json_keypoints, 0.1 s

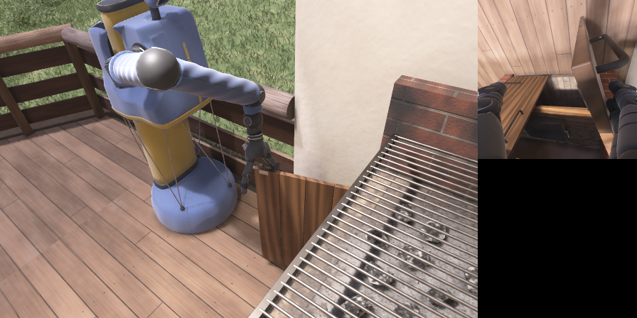R 704 -148 696, 28 -25 -93, 23 95 -18, 152, tips 0 -92 177, 15 90 178, -15 92 177. Camera 1349 -919 1672, -54 55 -64, 76 64 -10
{"arm": {"points": [670.5, -118.7, 807.4, 684.2, -230.6, 711.9, 724.6, -66.0, 680.4], "thumb": [0.0, -91.8, 176.7], "index": [15.2, 90.2, 178.2], "middle": [-15.2, 92.1, 177.4]}}

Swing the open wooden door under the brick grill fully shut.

{"arm": {"points": [675.0, -145.9, 801.6, 695.4, -256.6, 706.0, 734.3, -91.1, 677.9], "index": [15.2, 90.1, 178.2], "middle": [-15.2, 90.1, 178.2]}}
